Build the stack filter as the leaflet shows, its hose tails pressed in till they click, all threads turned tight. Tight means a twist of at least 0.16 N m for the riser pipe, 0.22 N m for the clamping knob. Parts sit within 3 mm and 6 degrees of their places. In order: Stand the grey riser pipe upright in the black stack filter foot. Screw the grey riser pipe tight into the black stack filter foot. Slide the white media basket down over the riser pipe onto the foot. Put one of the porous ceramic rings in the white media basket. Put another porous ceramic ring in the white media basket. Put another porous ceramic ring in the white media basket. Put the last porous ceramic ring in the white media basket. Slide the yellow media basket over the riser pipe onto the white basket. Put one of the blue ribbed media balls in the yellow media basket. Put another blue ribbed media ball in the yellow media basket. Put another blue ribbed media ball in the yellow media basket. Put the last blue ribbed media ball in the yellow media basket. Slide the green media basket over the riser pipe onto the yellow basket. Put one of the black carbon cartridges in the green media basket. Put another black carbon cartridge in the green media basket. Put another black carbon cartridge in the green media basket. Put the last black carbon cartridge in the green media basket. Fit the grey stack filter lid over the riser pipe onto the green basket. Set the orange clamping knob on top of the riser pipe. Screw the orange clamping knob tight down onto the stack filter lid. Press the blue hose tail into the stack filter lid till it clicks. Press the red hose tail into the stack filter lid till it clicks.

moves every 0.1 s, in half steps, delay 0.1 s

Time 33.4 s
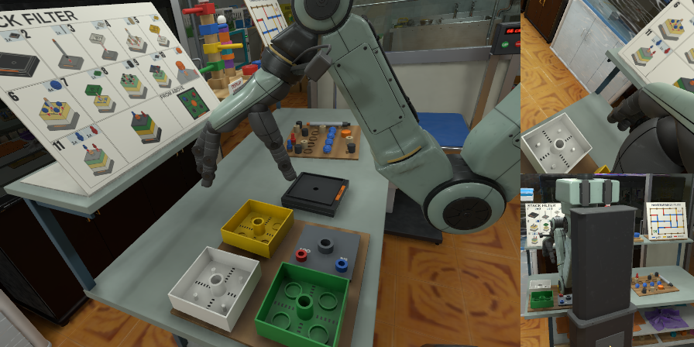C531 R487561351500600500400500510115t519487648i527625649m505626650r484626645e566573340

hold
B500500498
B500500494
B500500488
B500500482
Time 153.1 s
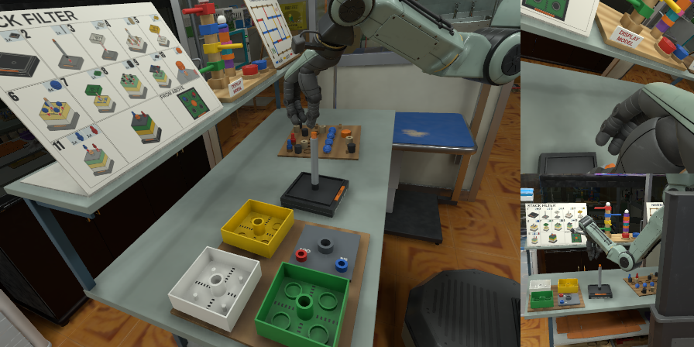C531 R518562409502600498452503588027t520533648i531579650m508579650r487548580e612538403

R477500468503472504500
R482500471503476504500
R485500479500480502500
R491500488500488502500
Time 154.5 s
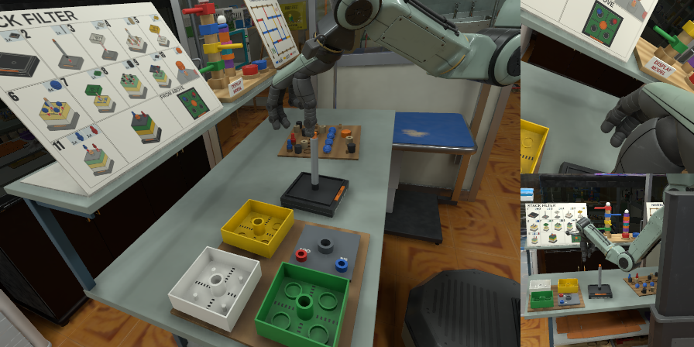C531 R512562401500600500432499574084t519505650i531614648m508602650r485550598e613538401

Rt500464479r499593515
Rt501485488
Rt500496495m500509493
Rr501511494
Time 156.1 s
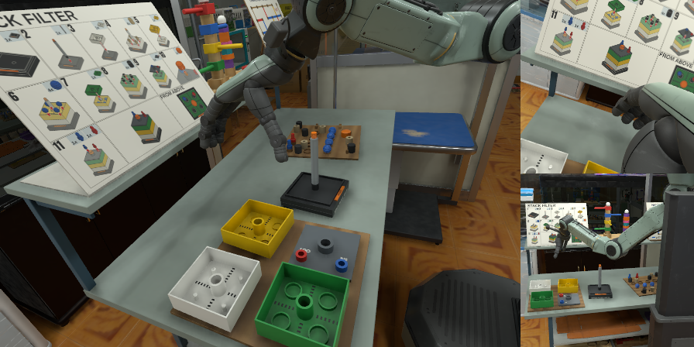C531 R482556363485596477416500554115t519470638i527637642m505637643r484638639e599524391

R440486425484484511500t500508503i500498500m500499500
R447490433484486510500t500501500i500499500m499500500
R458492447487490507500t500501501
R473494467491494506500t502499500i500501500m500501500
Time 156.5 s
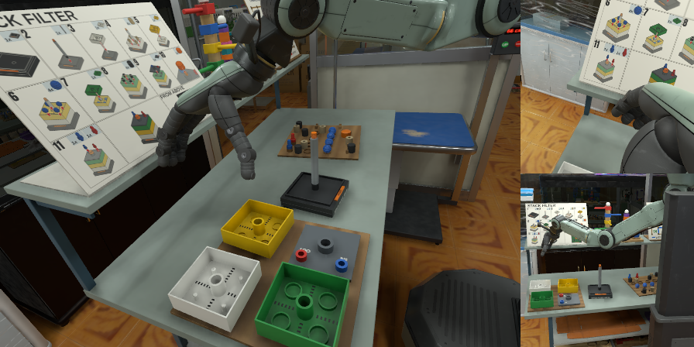C531 R469554347483592465410500544115t519475640i527636642m505637643r484638639e590512387

R486496482t501501501
R495498495t499500500
Rt499500500
hold
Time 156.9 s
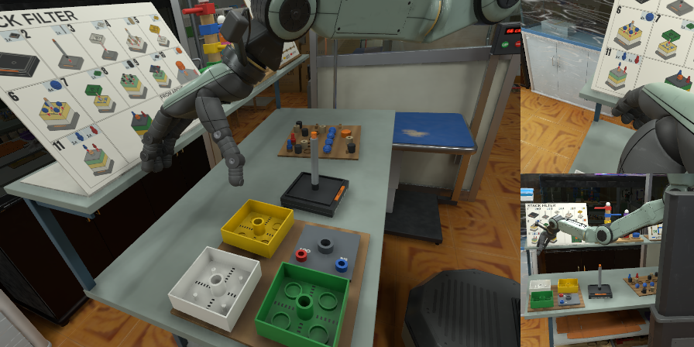C531 R466553343482591462410499543115t520476641i527637642m505637643r484638639e587507385

hold
R500502500
R500510500e500510500
R500520500e500522500
R500530500e500532502
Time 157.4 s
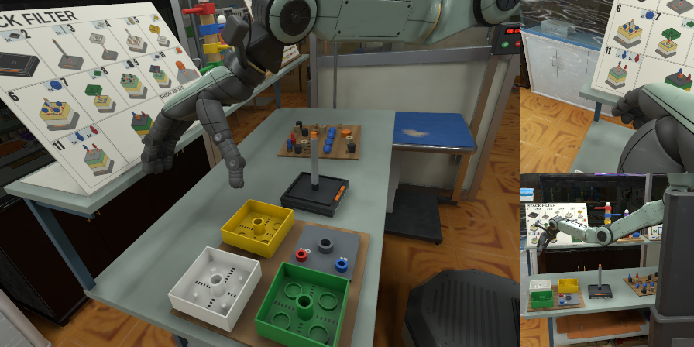C531 R466555343482591462410499543115t520476641i527637642m505637643r484638639e587508385

R500538500e500538502
R500548500e500542502
R500554500e500544502
R500548500e500544502
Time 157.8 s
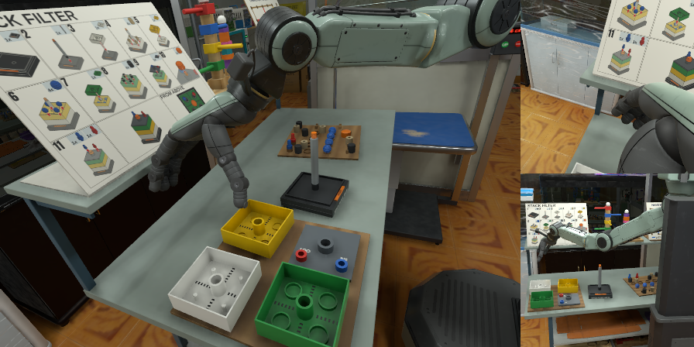C531 R466565343482591462410499543115t520476641i527637642m505637643r484638639e587516385

R500542502e500544502
R500540502e500542502
R500538500e500540500
R500538500e500542500
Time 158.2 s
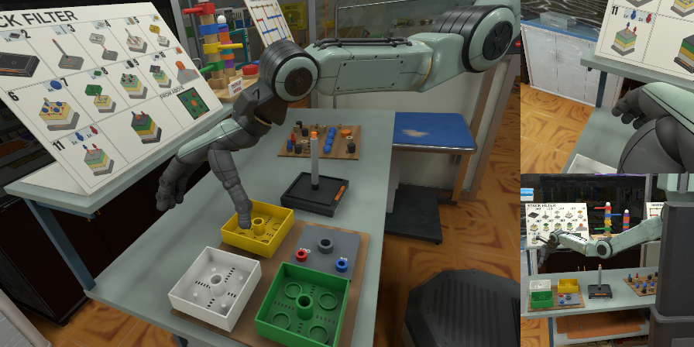C531 R466574343482591462410499543115t520476641i527637642m505637643r484638639e587525385

R500540500e500544500
R500546500e500544502
R500544500e500544500
R502542500e500544502
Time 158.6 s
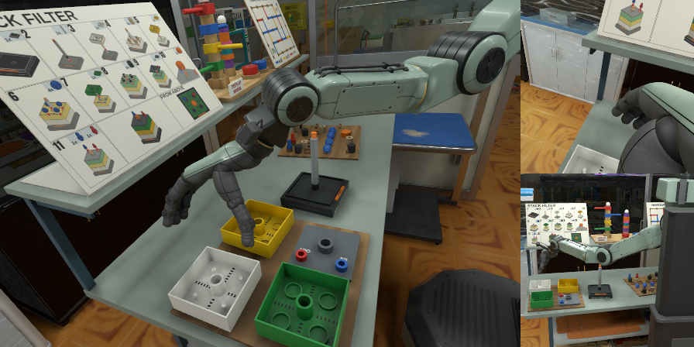C531 R466585343482591462410499543115t520476641i527637642m505637643r484638639e587537385

R502540500e500542502
R500540500e500540500
R500540500e498540500
R500540502e500542502
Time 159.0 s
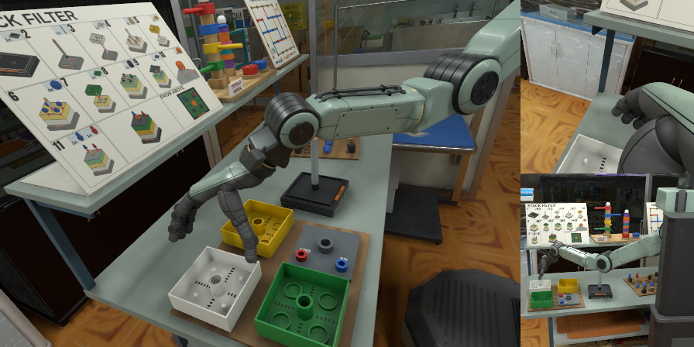C531 R466593343482591462410499543115t520476641i527637642m505637643r484638639e587544385

R500540502e500540502
R500538500e500538500
R500530500e500538500
R500520500e500534500
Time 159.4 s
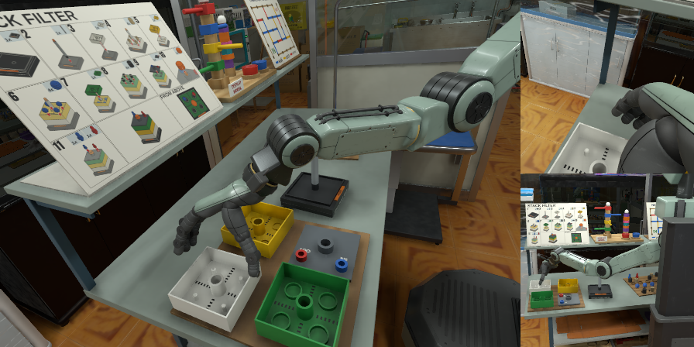C531 R466602343482591462410499543115t520476641i527637642m505637643r484638639e587553385

hold
hold
hold
hold
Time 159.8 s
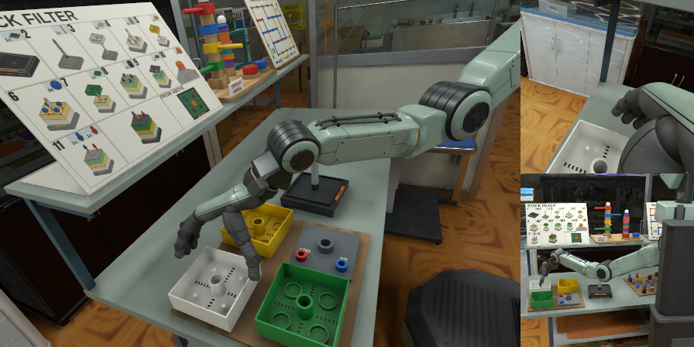C531 R466603343481591462410499543115t520476641i527637642m505637643r484638639e587557385

hold
R496518503
R491532504498500498500
R491538504
R495536503
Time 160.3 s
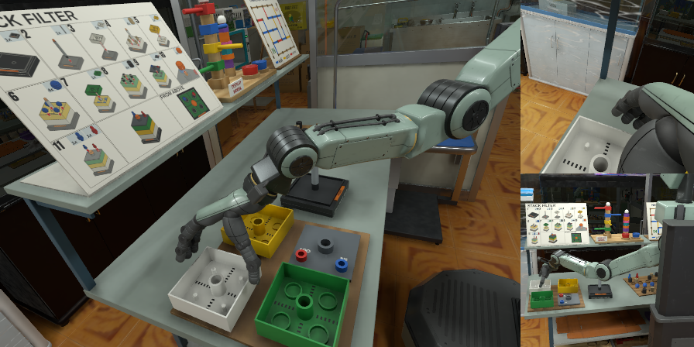C531 R465607344482591462409500543115t520476641i527637642m505637643r484638639e586556385

R500534502
R500522500
R500512500
hold
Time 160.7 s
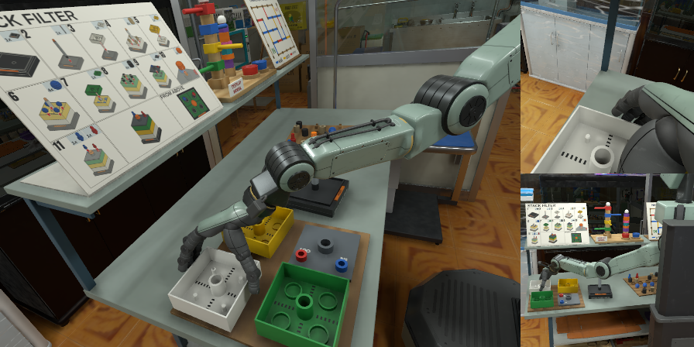C531 R465614344482591461409500543115t520476641i527637642m505637643r484638639e585554385

hold
Rt500501501i500499501m500498501r500498501
Rt500504502i500495503m500495503r500495503
Ri500495503m500495503
Rt500504502i500495503m500495503r500496503
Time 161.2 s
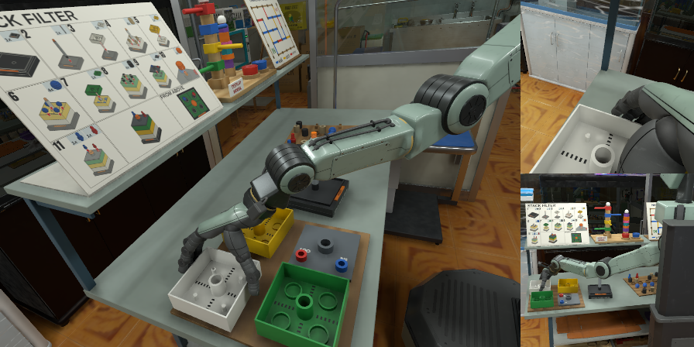C531 R465614344482591462410500543115t520477642i527635643m505635644r484636640e585554385

Rt500502502i500496503m500495503r500496503
Rt500502502i500495503m500495503r500496503
Rt500503502i500497502m500495503r500495503
Rt500500499i500499500m500495502r500494502
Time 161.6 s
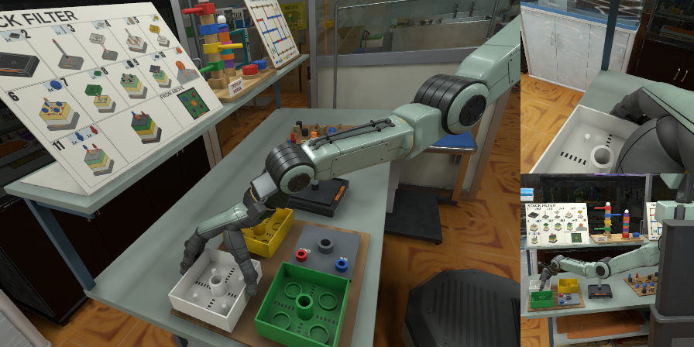C531 R465614344482591462410500543115t519480644i527631647m505629648r484630644e585554385

Rt500503501i500496501m500499500r500498500
Rt500510503i500492503m500499500r500499500
Rt500519505i500490503m500497500r500499500
Rt500522505i499488503m500495500
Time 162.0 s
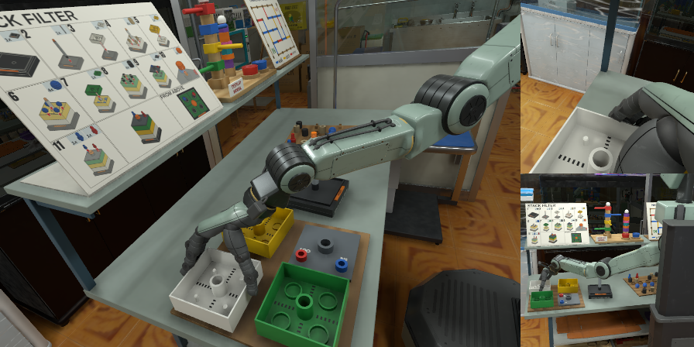C531 R464614344481590462410500543115t520479644i528629648m505626649r484627645e585554385

Rt499519504i499486504m500493501r500497501
R500502500t497516503
Rt496515503m500491501r500495501
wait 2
R500498500
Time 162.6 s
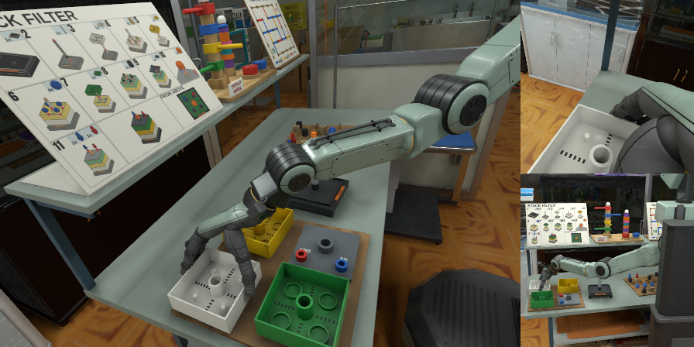C531 R465614344482591462410500543115t521483645i527630647m505628649r484628644e585554385

R500484500t495515503r501497501e500484500
R500466500e500466500
R500454500e500456500
R502458502e500458500
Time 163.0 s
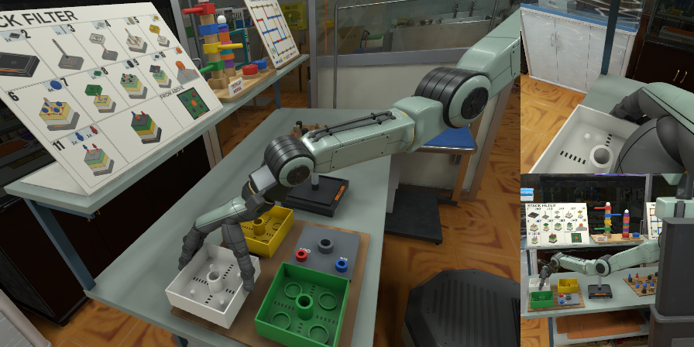C531 R465608344482591462410500543115t519483645i527630647m505628649r484629644e585548385

R500470502e500468500
hold
hold
hold
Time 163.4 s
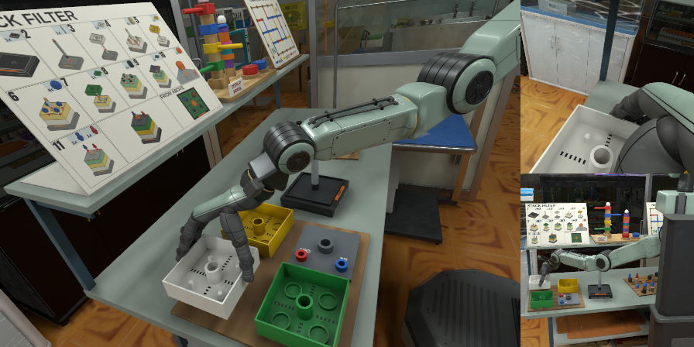C531 R465604344482591462410500543115t519483645i527630647m505628649r484629644e585544385

hold
R502478500
R503460504
R509446512
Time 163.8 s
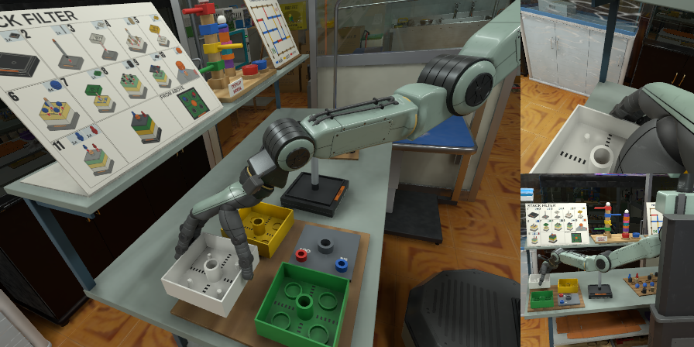C531 R465601344482590461410500543115t519483645i527630647m505628649r484629644e585545385

R519440523
R530446535t498514503r500495501
R538458545
R544464554
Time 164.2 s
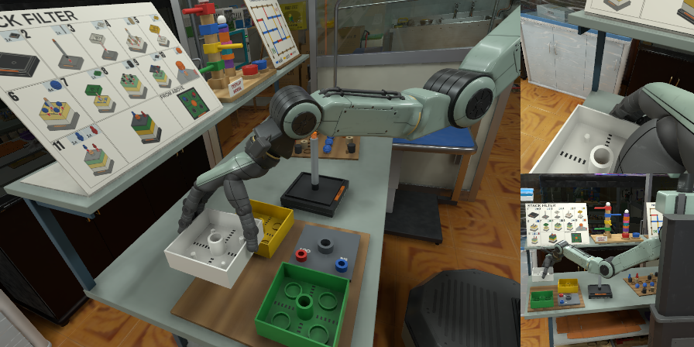C531 R470590350482591462410500543115t519483645i527630647m505628649r484628644e589552388

R550464563500502500500
R555466570
R559466576500502498500
R559466578
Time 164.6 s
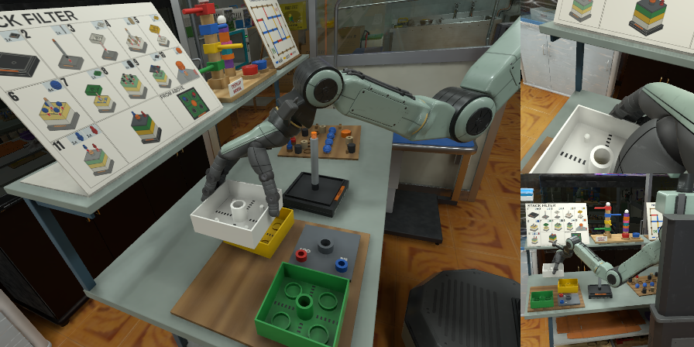C531 R481582364480590462410499544115t519482645i527630647m505628649r484628644e597564395

R559466578
R559466576502502498500
R559464576
R559464576
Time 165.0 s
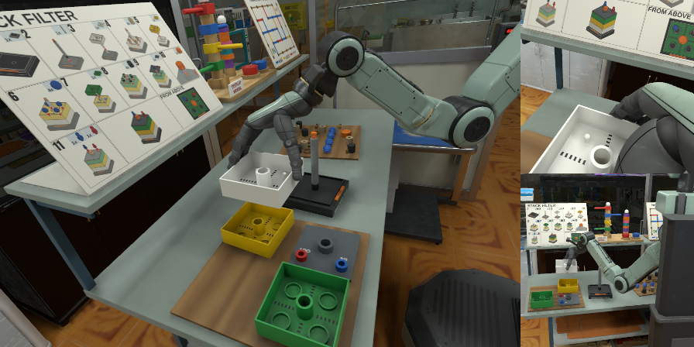C531 R494574380480590462411499546115t519482645i527630647m505628649r484628644e604572403

R561466577500500500500
R559466578500502500500
R559464576502502498500
R559464576502502498500
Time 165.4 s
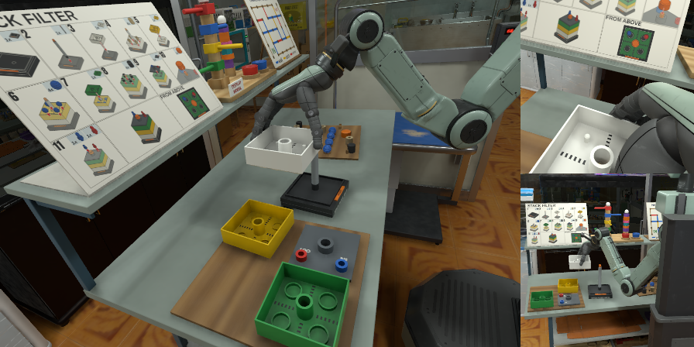C531 R507566397479590463412499547115t519482645i527630647m505628649r484628644e609577410

R559464578
R556466574
R553472569500502498500t498513503i499487504m501491502
R544484556
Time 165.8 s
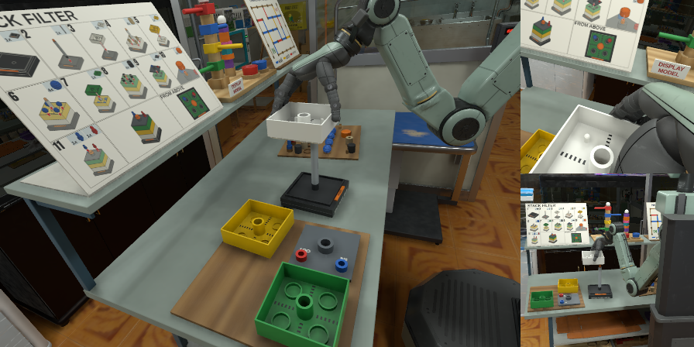C531 R520559413478590463412499548115t519482645i527630647m505628649r484628644e612578418

R530506539
R517524523
R506528511
R501522504
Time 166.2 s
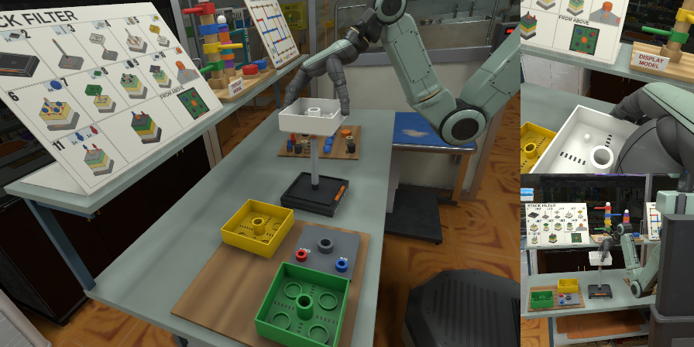C531 R526561420479590463413499549115t519482645i527629647m505627649r484628644e616580423

hold
hold
hold
R500502500
R500506500502502500500
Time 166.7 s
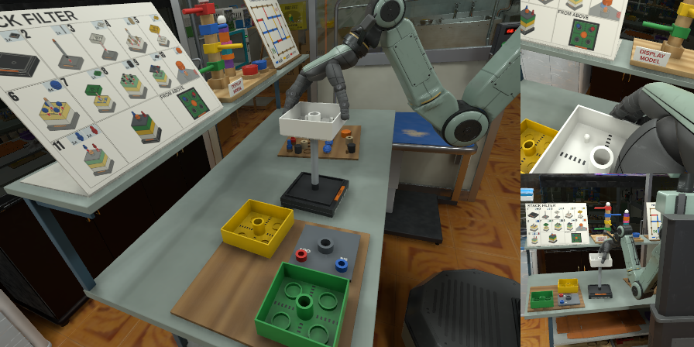C531 R526563421479591463413499549115t519482645i527629647m505627649r484628644e618582423

R500508498502504498500
R500510498
R500510498
R500510500
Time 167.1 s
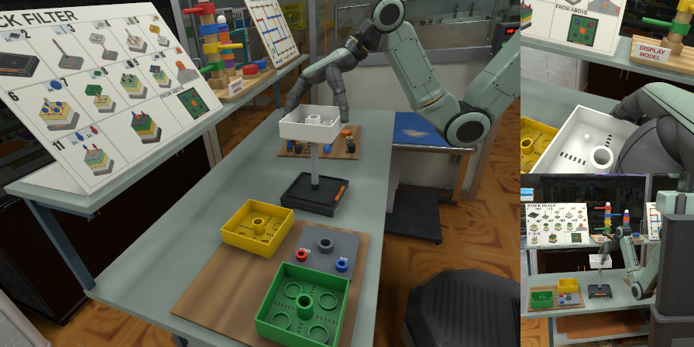C531 R526565420479591464414500550115t519482645i527629647m505627649r484628644e619582422

R500510500
R500512500
R500512500
R500510500
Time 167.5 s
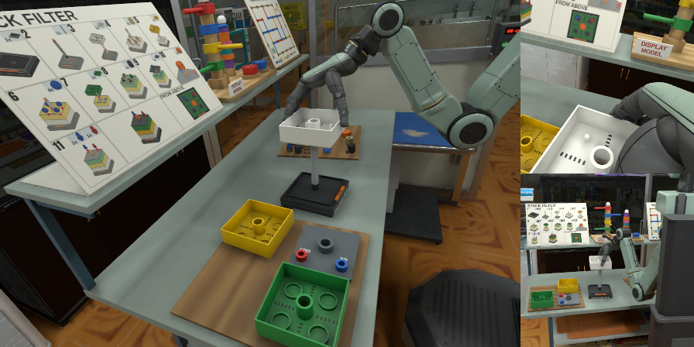C531 R526568420479591464414500550115t519482645i527629647m505627649r484628644e621583421

R500510502
R500510502
R500510500t499513503r501495502
R500512500
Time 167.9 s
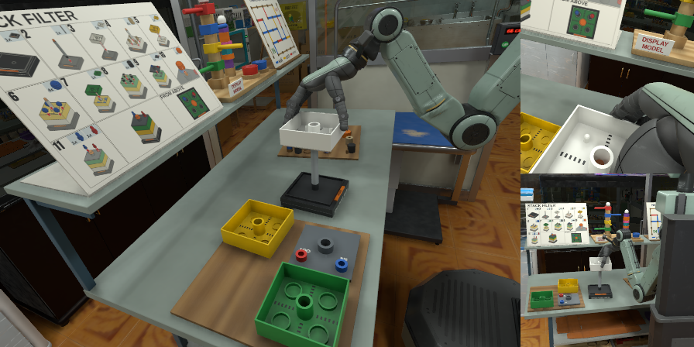C531 R526570420479591464414500550115t519482645i527629647m505627649r484628644e622584421

R502512500
Rr501494502
R500500500
hold
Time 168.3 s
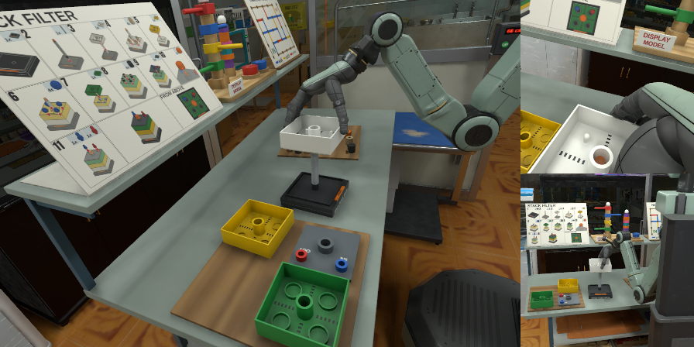C531 R526572420479591464414500550115t520482645i527629647m505627649r484627645e624585421

hold
R500516500i499488504m500492501r501493502
R500534500
R502544500
R502548500
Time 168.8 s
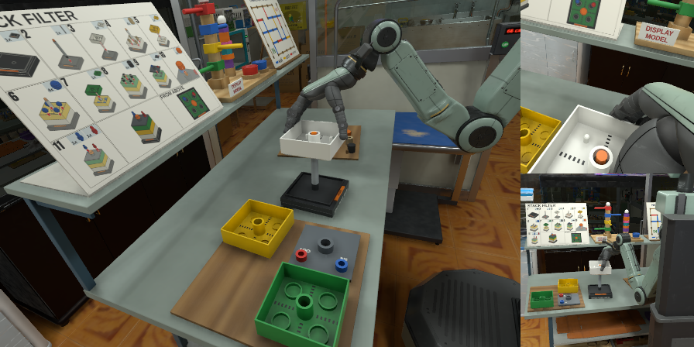C531 R525577420479591464414500550115t521481645i527630647m505627649r484627645e626586421

R500550500
R500550500
R500548500t496514503
R500548500
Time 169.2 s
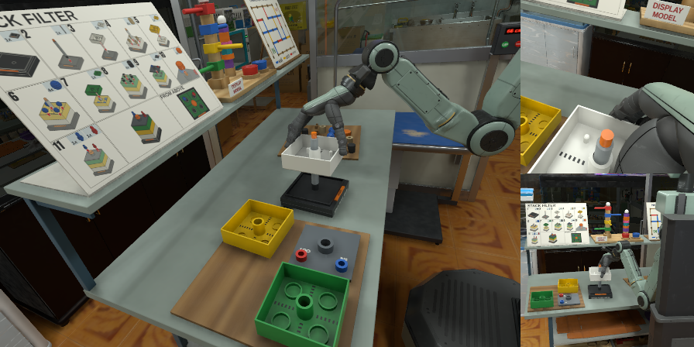C531 R525588420479591464413500550115t521481645i527630647m505627649r484627645e633589420

R502548500
R502548500
R500548500
R500546500
